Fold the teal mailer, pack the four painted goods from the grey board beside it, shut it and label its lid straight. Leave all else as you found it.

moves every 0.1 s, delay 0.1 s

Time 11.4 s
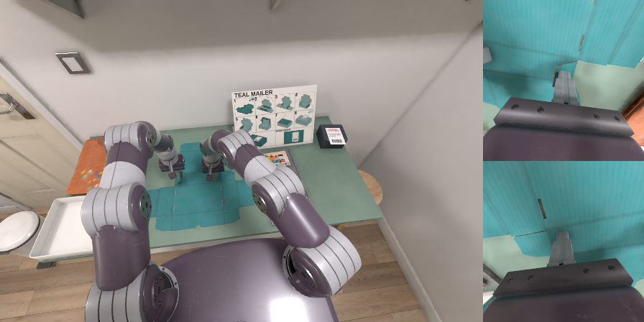C554 R467711375500600500401500487000e496606333 L427697371500600501401500487000e435588325 E490554

R502484489 L497497477
R504484478 L495510464
R506488464 L491515455
R507493454 L486513451
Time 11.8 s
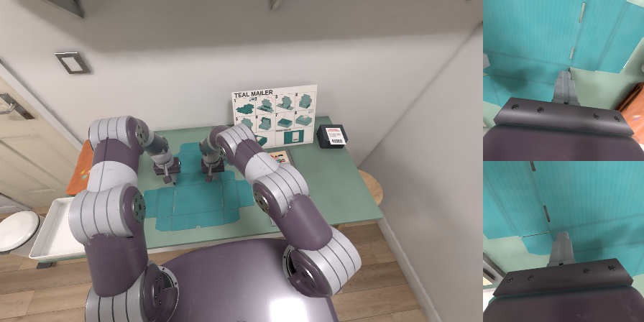C554 R468706370499600501401499487000e496597331 L425695361500600500401500487000e433581321 E490554

R507496449 L481510451
R507497447 L477507452
R508498447 L475505452
R508500449 L476505453
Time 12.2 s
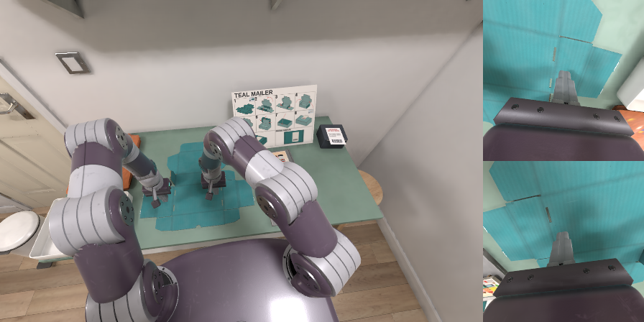C554 R471703349499600501401499487000e494585323 L417701341500600501401500487000e425579316 E490554

R507501455 L478505458
R506504465499499499500 L482506464
R504511480 L489512478
R502517492499500500500 L495518491
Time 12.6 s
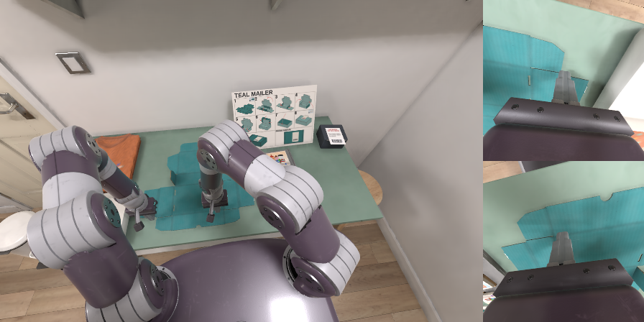C554 R474704330500600501401500487000e490581315 L407703322500600501401500487000e414578309 E490554

R501515498 L498515498
R501508499 L500509500500500500500
R501504499 L501505499
R501504499 L501503499
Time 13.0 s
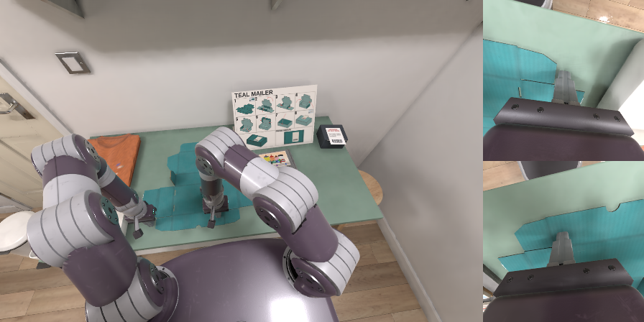C554 R474710328500600500401500487000e489586315 L405710320500600500401500487000e411584309 E490554

R501503499 L501502499
R501503499 L500502500
L500501500
hold
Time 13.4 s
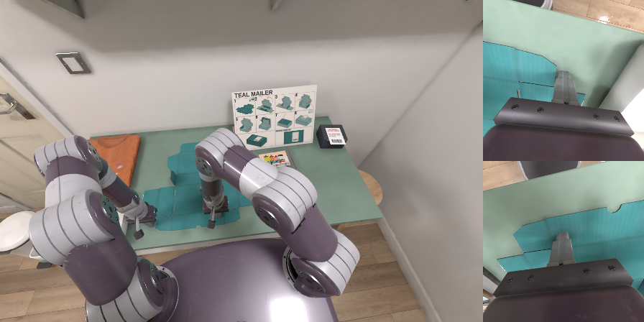C554 R474711328500600500401500487000e488587316 L405711320500600500401500487000e410586311 E490554

hold
L502500501
L503498501
L505498501
L506498501500501500500
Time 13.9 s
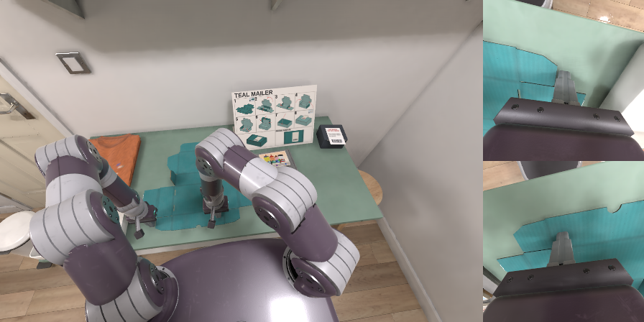C554 R474711329500600500401500487000e488587316 L405711320500600500401500487000e411585311 E490554

L505498500
L504496500500500500500
L504494499
L505491499
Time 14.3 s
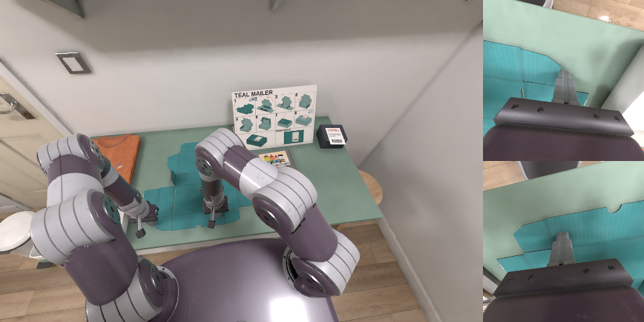C554 R474711328500600500401500487000e488587316 L407710321500600500401500488000e413585311 E490554

L506488499
L508486499
L511484500
L514483500
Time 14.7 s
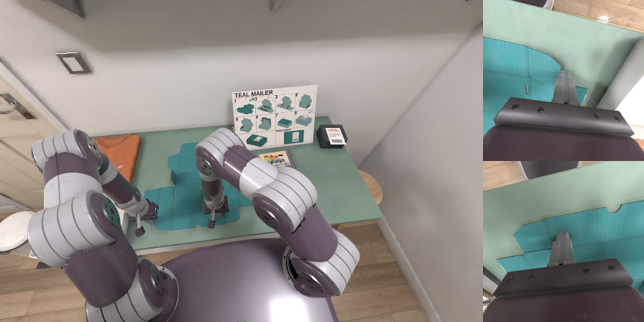C554 R474711328500600500401500487000e488587316 L408706321500600500401500488000e414580310 E490554

L517484501
L519487501
L522491501
L525495502
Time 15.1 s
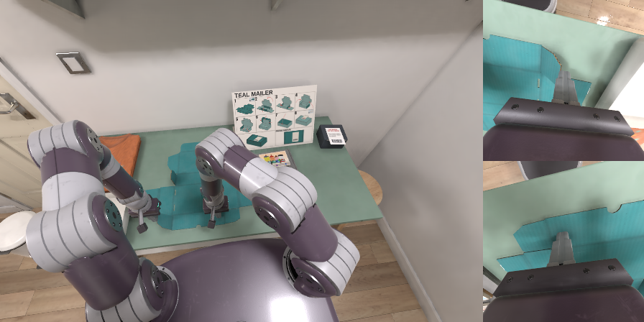C554 R474711329500600500401500487000e488587316 L413698322499600500401499488000e420573309 E490554

L527501502
L528508503
L526513504
L523511503
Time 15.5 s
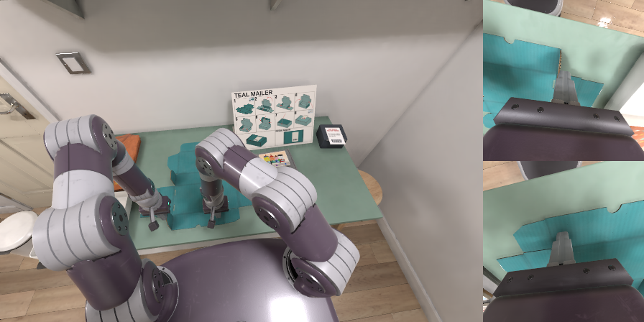C554 R473711329500600500401500487000e488587316 L424698323500600500401500488000e427572312 E490554

L519514502
L515518501
L509516501
L504513500
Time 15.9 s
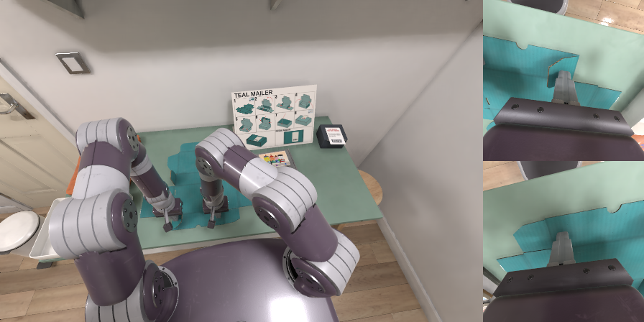C554 R473711328500600500401500487000e488587316 L432705324500600500401500488000e434578316 E490554

L501509500
L500505500
L500503500
L500503499
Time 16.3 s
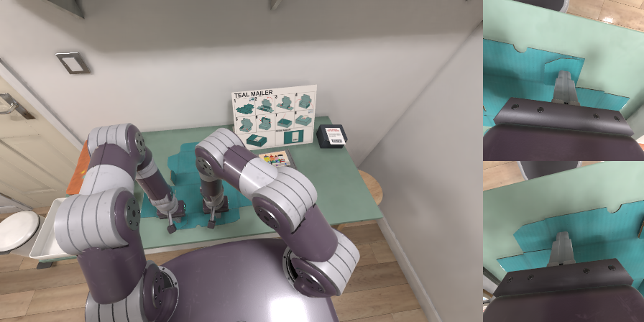C554 R474711328500600500401500487000e488587316 L433709324500600500401500488000e434583318 E490554

hold
hold
L500495499
L499487500
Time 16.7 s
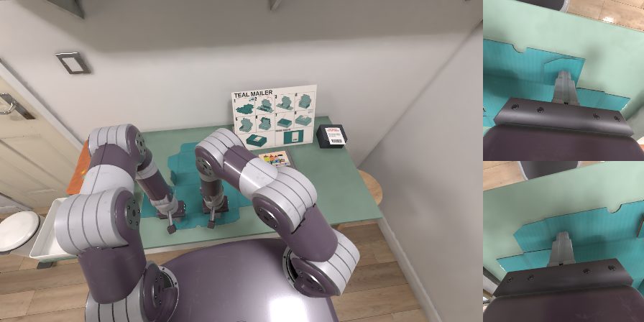C554 R473711328500600500401500487000e488587316 L433710324500600500401500488000e434583318 E490554

L499475500
R501502499 L499466500
R501496499 L499467501
R501489501 L498474503
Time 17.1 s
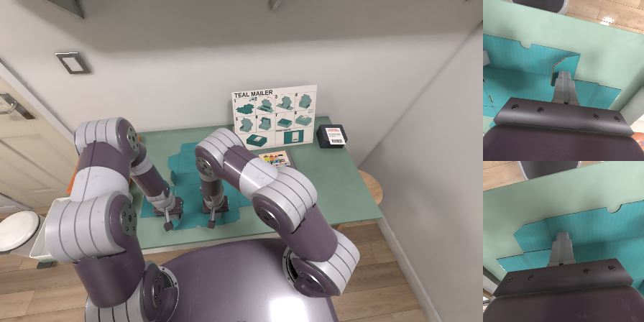C554 R474711328500600500401500487000e488587316 L433700324500600501401500488000e435574313 E490554

R501484509 L498487511
R503485518 L498500519
R506489532 L497510529
R509494543 L496515537
